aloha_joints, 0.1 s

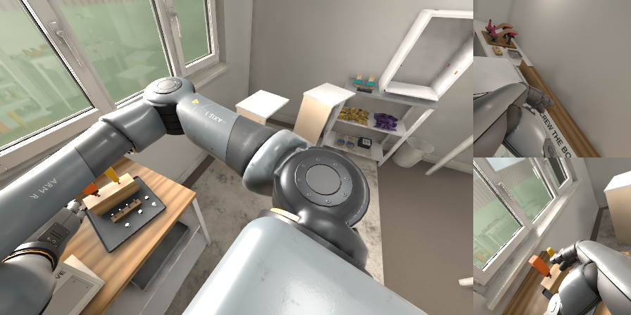R joints 92 27 -79 109 -145 107 9, 521 86 1112, 78 43 -45, 39 -90 -18, 96, tips 17 -11 122, 29 104 124, 6 105 125, -18 105 121. L joints 35 132 -57 129 -154 27 5, 501 469 1110, 83 -33 -46, -27 -94 18, 96, tips 17 11 122, 29 -104 124, 6 -105 124, -18 -105 121. Torso joints 704. Base. Head -53 46. Camera 98 -63 1464, 42 -55 -72, -80 -60 0
[0.616, 2.301, -0.988, 2.252, -2.692, 0.468, 0.092, 1.00, 0.017, 0.011, 0.122, 0.029, -0.104, 0.124, 0.006, -0.105, 0.124, -0.018, -0.105, 0.121, 1.604, 0.471, -1.372, 1.899, -2.537, 1.861, 0.149, 1.00, 0.017, -0.011, 0.122, 0.029, 0.104, 0.124, 0.006, 0.105, 0.125, -0.018, 0.105, 0.121, 0.704, 0.000, 0.000, 0.000, -0.923, 0.811]

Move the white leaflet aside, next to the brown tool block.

[0.617, 2.302, -0.987, 2.253, -2.691, 0.470, 0.091, 1.00, 0.017, 0.012, 0.122, 0.029, -0.104, 0.124, 0.006, -0.104, 0.124, -0.018, -0.104, 0.121, 1.604, 0.472, -1.372, 1.901, -2.537, 1.861, 0.149, 0.99, 0.017, -0.012, 0.123, 0.029, 0.104, 0.124, 0.006, 0.105, 0.125, -0.018, 0.105, 0.121, 0.704, 0.000, 0.000, 0.058, -0.921, 0.811]
